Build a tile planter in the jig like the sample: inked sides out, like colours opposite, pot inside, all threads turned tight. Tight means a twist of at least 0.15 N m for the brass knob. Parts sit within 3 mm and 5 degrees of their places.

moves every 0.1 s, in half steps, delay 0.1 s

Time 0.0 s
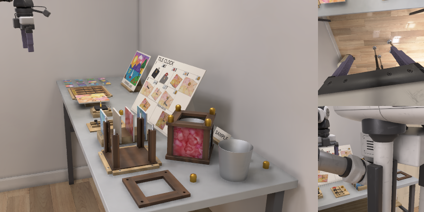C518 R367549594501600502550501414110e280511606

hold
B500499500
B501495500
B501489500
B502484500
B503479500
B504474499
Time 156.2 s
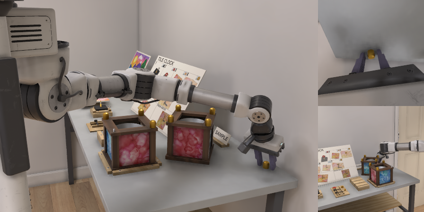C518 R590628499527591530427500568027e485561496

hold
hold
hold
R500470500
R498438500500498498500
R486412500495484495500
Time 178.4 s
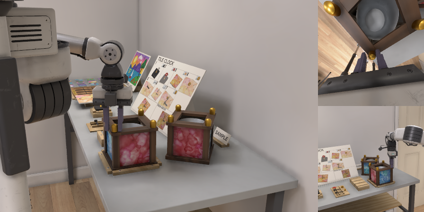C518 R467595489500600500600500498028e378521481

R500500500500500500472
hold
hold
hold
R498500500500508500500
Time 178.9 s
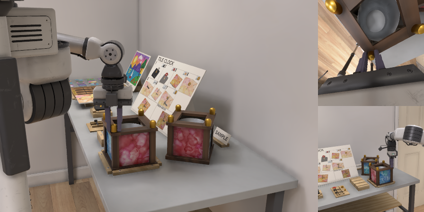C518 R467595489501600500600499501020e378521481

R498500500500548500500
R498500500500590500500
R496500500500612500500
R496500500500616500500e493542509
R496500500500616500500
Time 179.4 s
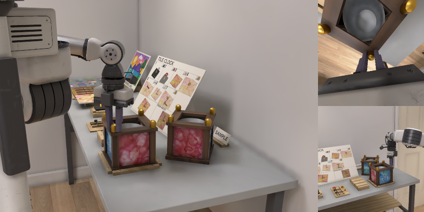C518 R467595489500600500587500450020e377525483

R496500502500618500500
R496500502500618500500
R496500502500618500500
R496500502500616500500
R494500503500616500500
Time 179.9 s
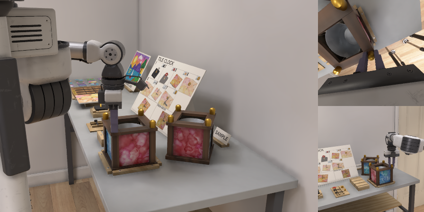C518 R467595489500600500500500400020e377534485

R495500505500618500500
R495500505500618500500
R497500504500616500500
R497500504502616500500
R497500506502618500500
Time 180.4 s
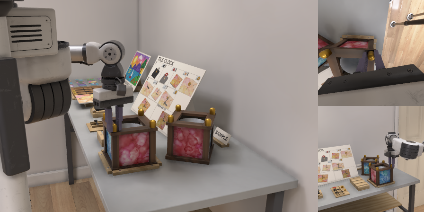C518 R467594489501600499414500449020e377541486

R497500506502618500500
R499500506502616500500
R499502506502616500500
R501502506502618500500
R501500506500618498500
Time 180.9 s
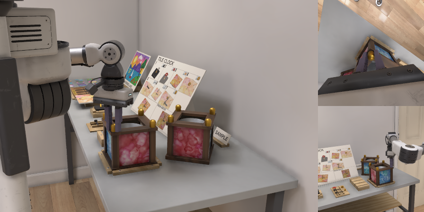C518 R467594489500600500413500549020e377547487

R500500504500616498500
R500500504500608498510
R500500502500570500508
R500500502500528500500
R500500502
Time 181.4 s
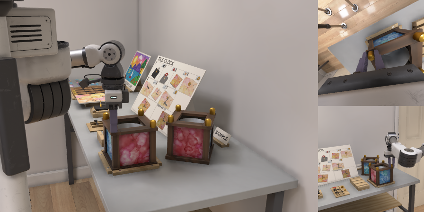C518 R467595489500600500486500599026e378552488

hold
hold
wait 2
R500500500500494500500
R500500500500454500500
R500500500500412500500
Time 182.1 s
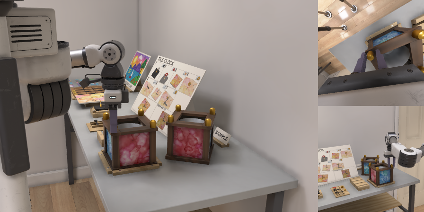C518 R467595489500600500487500599028e378552487

R500500500500390500500e496486497
R500500500500386502500
R500500500500384502500
R500500500500384500500
R500500500500384500500
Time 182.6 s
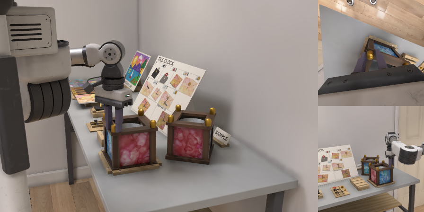C518 R467595490500600500413500549028e377547487

R500500500500384500500
R500500500500384500500
R500500500500384500500e500482496
R498500500500384502500
R500500500500384500500
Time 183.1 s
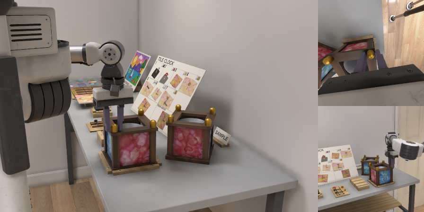C518 R467595490500600500414500449028e377541486

R500500500500384500500
R500500500500386500500
R500500500500386500500
R500500500500384500500
R500500500500384502500e500474496
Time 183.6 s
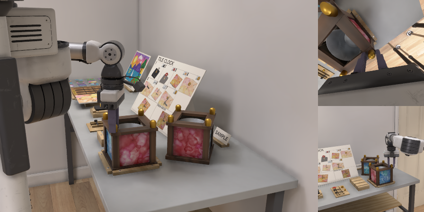C518 R467595490500600500501500400028e376534485

R500500500500384502500
R500500500500384500500
R500500500500384500500
R500500500500384500500
R500500500500384502500
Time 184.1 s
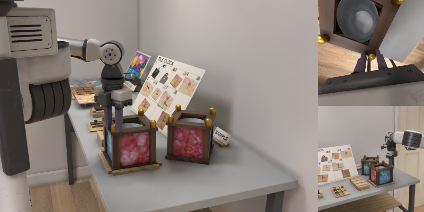C518 R467595489500600500587500451028e377526483

R498500500500386502500e505468491
R500498500500394500500e503486496
R500498500500430500500e496500498
R500500500
hold
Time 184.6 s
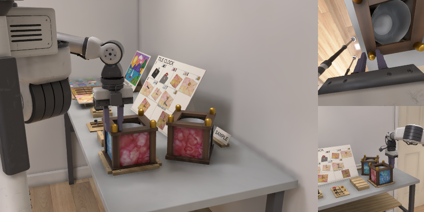C518 R467594490500600500592500539028e378520481

R500500500500500500472
hold
hold
hold
hold
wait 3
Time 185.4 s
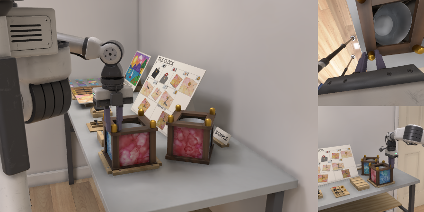C518 R467595490500600500591500541021e378520481

R500500498500508500500
R500500498500548500500
R500500498500590500500
R498500498500612500500
R498500498500616498500
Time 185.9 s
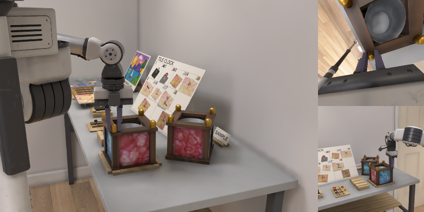C518 R467595490500600500599500510020e378523482

R498500498500616498500
R498500498500616500500e495540509
R498500500500618500500
R496500500498618500500
R496500500498618500500
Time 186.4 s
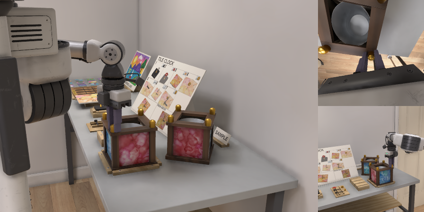C518 R467595489500600501559500419020e377532484

R496500502500616500500
R494500503500616500500
R495500505500616500500
R495500505500618500500
R495500505500618500500
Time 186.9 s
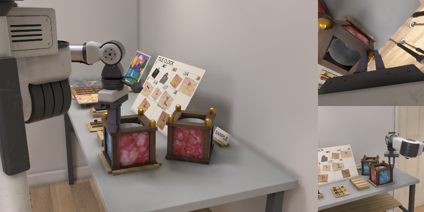C518 R467594489501600500460500408020e377540486

R495500507502616500500
R495502507502616500500
R497502506502616500500
R497502506502616500500
R499502508502616500500
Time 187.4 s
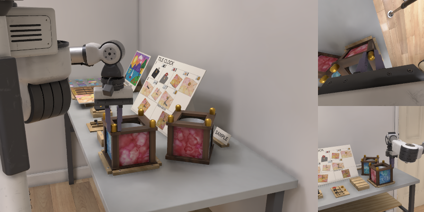C518 R467594489500600499401500489020e377546487

R499502508502616498500
R499502506502616498500e498492496
R499502506502618498500
R501500506502618500500
R500500504502610500510
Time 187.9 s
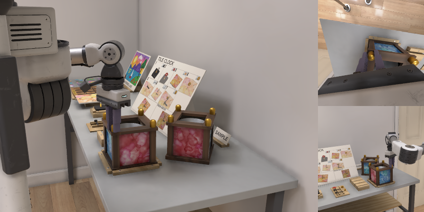C518 R467595489500600500441500580020e377547487

R498500504500572500508
hold
hold
R500500502
hold
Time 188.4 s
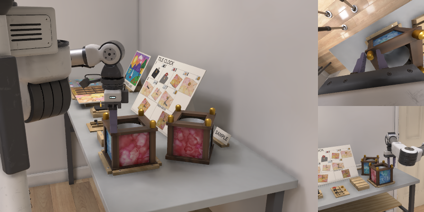C518 R467595490500600500488500599030e377550487

hold
hold
hold
R500468500
R500436500502498500540
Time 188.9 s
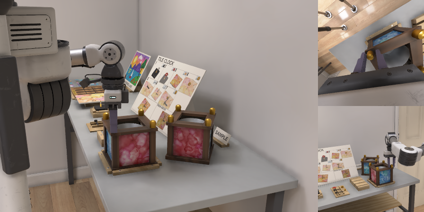C518 R467594489500600500489500599028e377550487

R500412504510482497540
R503404506515464492540
R503410506520452485540
R503422506522444483536e480436470
R503430506522442479500e480442466
